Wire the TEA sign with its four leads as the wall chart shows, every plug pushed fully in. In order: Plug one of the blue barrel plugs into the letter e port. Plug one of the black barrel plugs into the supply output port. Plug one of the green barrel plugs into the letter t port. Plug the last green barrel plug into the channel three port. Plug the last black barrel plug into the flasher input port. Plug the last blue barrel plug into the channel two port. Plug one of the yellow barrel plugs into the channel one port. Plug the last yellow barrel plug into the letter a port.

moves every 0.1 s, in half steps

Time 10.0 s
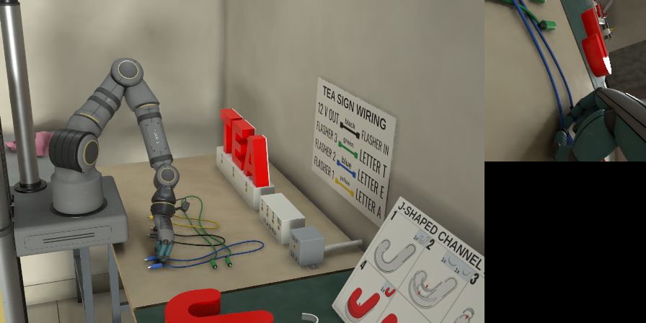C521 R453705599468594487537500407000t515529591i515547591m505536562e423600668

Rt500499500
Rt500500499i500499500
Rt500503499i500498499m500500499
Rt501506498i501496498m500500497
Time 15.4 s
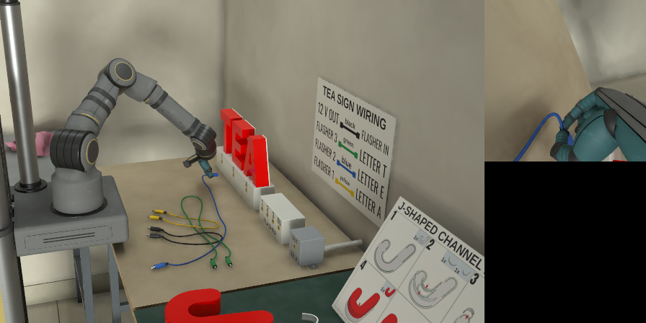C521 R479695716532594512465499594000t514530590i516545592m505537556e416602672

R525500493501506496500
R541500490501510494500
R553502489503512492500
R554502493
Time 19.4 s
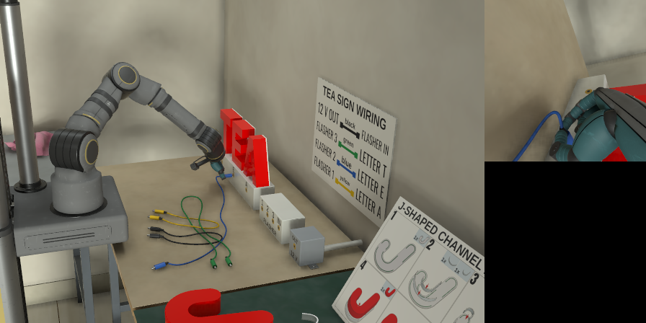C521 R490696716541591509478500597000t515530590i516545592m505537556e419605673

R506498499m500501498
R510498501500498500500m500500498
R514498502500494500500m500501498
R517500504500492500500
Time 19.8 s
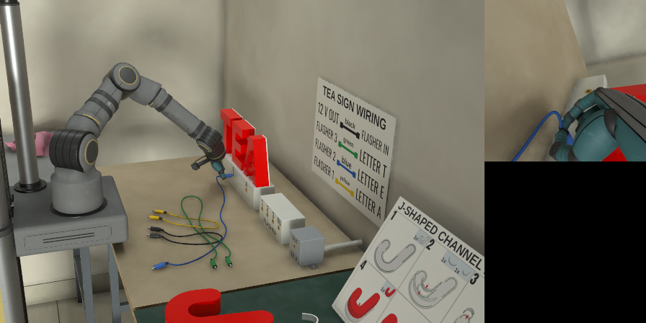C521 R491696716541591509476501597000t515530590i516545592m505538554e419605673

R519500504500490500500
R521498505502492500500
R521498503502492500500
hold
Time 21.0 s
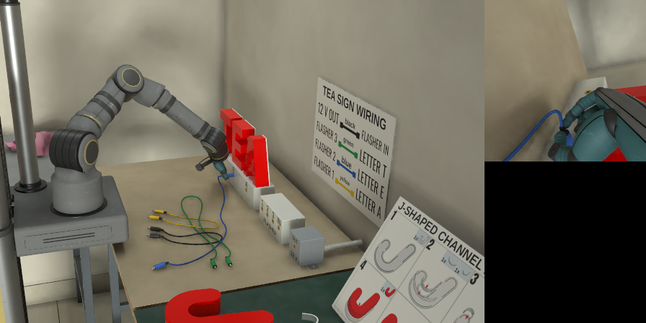C521 R492696716540591512471500596004t515527590i515550591m505537559e422606673

R488492498i498509501m500500505
R479476493t500498500i500503500
R470456484500496500500m500500501
R457436465498480502500i500499500
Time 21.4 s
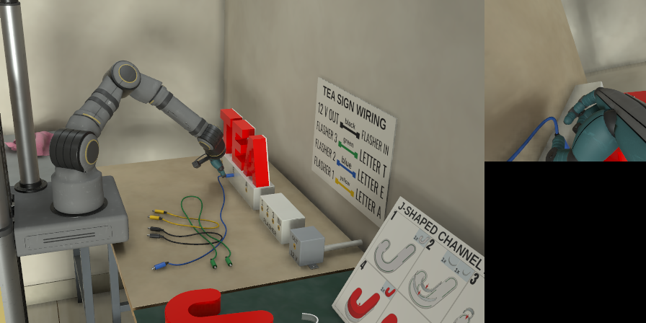C521 R489692715540591513470500595010t515524591i515556591m505537562e420603672

R446428443498462502500e475440465
R443442423498442502500
R446462410499428504500
R451482406497418504500
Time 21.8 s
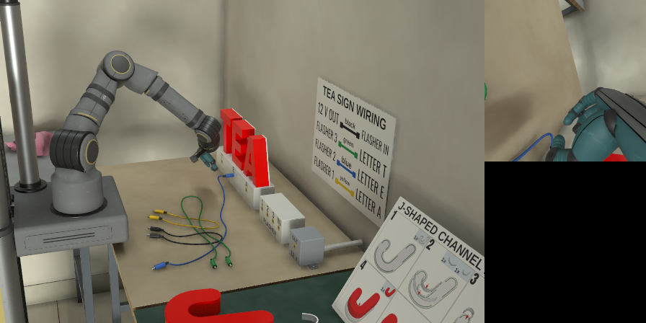C521 R480684705535591523445501583010t515524591i514555591m506536562e417595666

R457494405497414506500
R459498405497412504500
R461502404497412504500
R461502406497412504500e532518500
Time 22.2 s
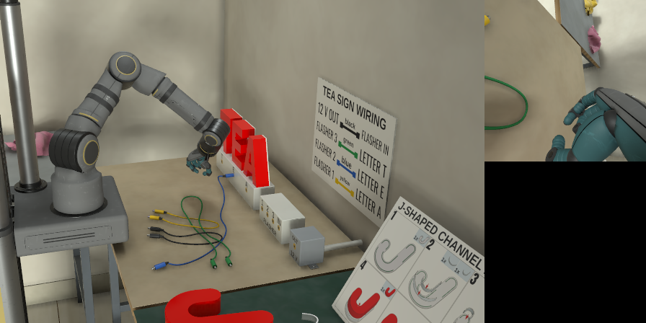C521 R473683692521592534414501551009t515524591i514555591m506536562e422595664

R463502406497412504500
R463504406495412505500
R464502408494412503500
R462504408494412503500
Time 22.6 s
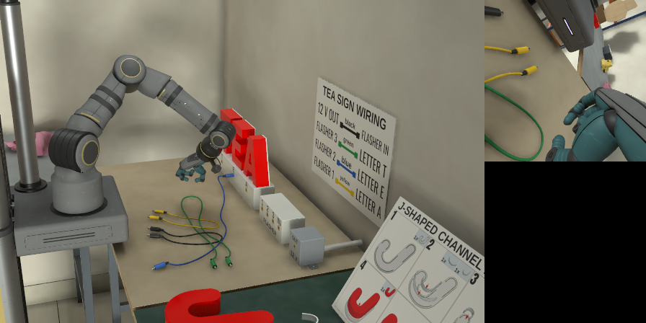C521 R467684678504593537400501508009t515524591i514555591m506536562e426597664

R462502410496412503500
R462502410496412501500
R462502410496412501500
R462502410496412499500e471490508
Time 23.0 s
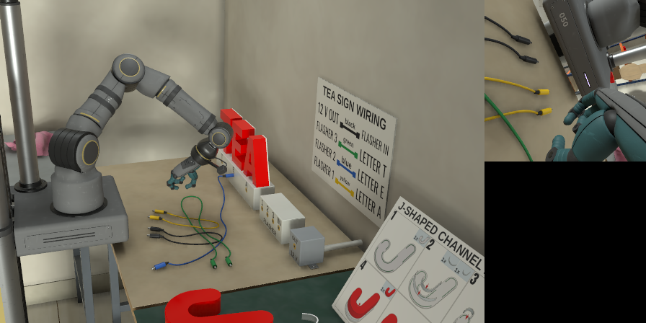C521 R460684665488593534407501464009t515524591i514555591m506536562e425597664

R462502410494412499500
R460502413494412499500
R460502413496412499500e446482507
R460506413496412499500e432492519
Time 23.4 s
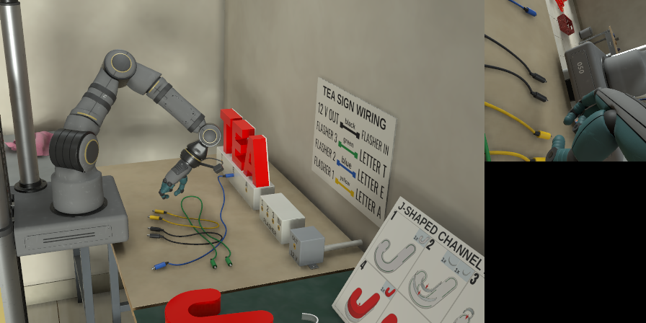C521 R454685652476594523432501427009t515524591i514555591m506536562e419594665

R460508413496414499500e417506531
R463518418496418499500e414520540
R466528428498428498500e419532543
R477538447498446498500e439542544
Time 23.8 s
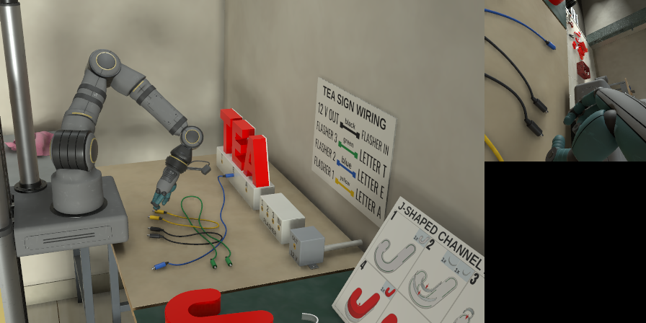C521 R448688640470595511467500406009t515524591i514555591m506536562e407595669

R485542466498466498500e461548542
R496532482e480540531
R499520492
hold
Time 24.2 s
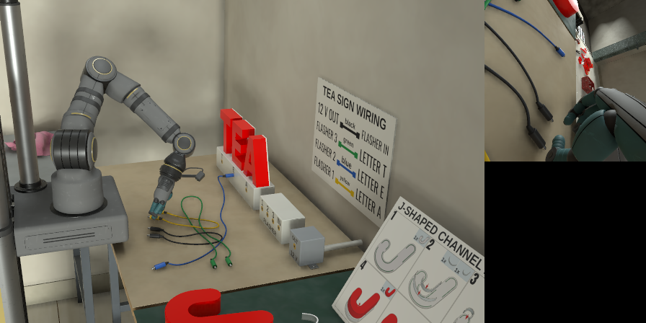C521 R446693637469595507477499403009t515524591i514555591m506536562e403602675

hold
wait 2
R506508499500500502500
R508520499503498504500e512524513
R514534498e517542522
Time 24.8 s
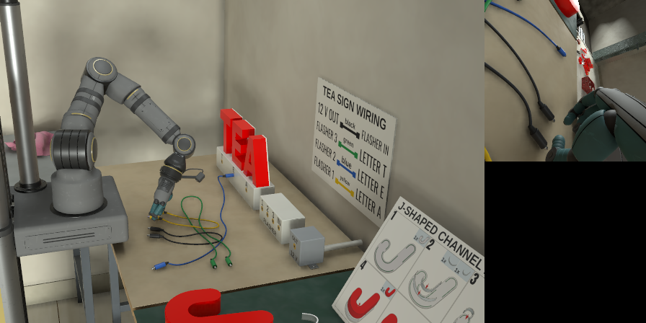C521 R447694637469595507477500403009t515524591i514555591m506536562e403603675

R516546498503496506500e525546523
R514550498e525546521
R510550499e526536515
R506540499
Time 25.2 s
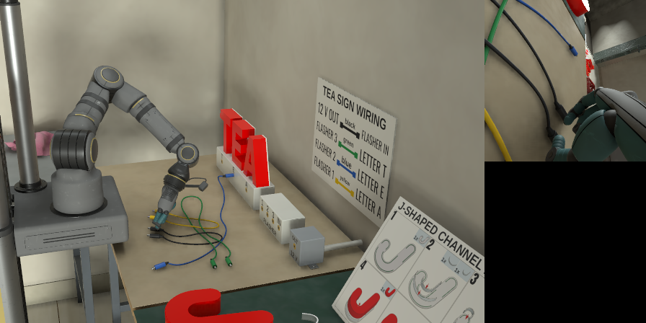C521 R448701637466594507479500402009t515524591i514555591m506536562e407610679

R502530500
R502518500
hold
hold
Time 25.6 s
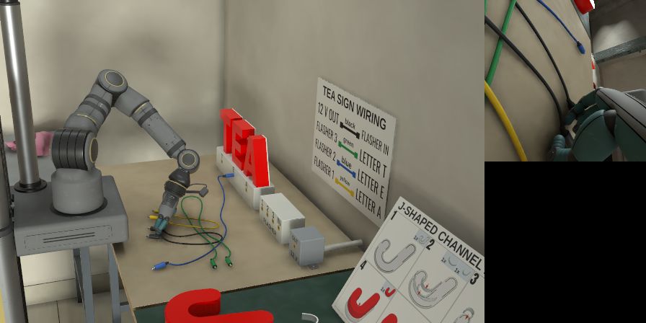C521 R449705637466594507479500402009t515524591i515555591m506536562e409612679

Rt500502500i500497500
Rt500504500i501495500
hold
Rt500503500i500496500
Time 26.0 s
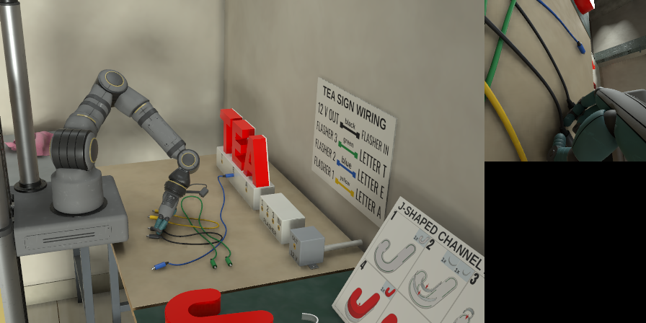C521 R449705637466594508479500402006t515526590i515552591m506536562e409612679

Rt500502500i500496501
Rt500502500i500496501
Rt500502500i500496501
Rt500503500i501495500
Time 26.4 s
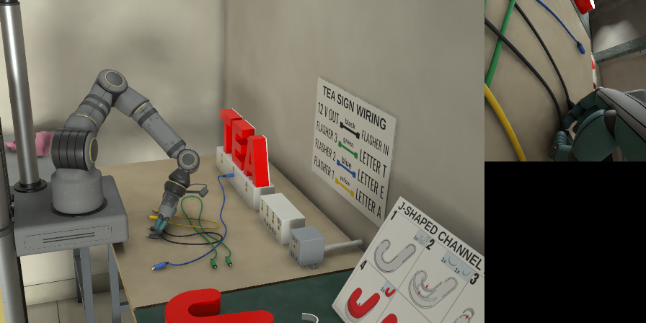C521 R449705637466594507479500402001t515528591i515548592m506536562e409612679

Rt500504500i501495500
Rt500500499i500499500
Rt500503498i500497498
Rt501505497i501495497m500500497
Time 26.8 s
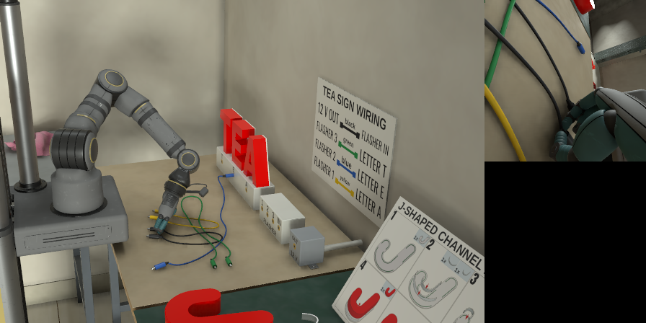C521 R449705637466594508479500402000t514529591i516545592m506536562e409612679

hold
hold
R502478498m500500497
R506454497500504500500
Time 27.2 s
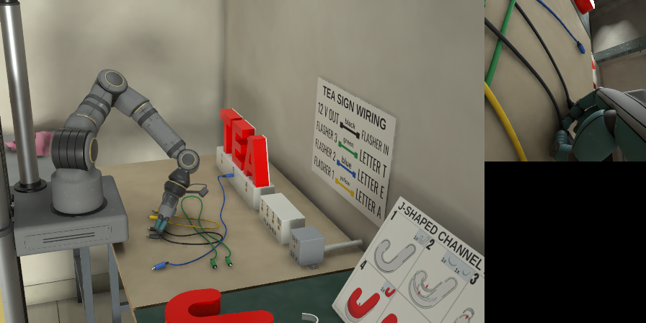C521 R449705637466594508479500402000t515530590i516545591m506536559e409612679

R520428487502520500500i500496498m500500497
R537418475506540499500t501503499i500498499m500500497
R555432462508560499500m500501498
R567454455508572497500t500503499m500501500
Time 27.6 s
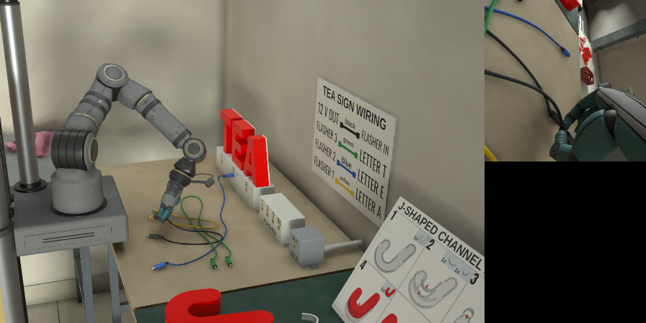C521 R453694634469594514464502407000t515530590i516545591m506537555e412607676

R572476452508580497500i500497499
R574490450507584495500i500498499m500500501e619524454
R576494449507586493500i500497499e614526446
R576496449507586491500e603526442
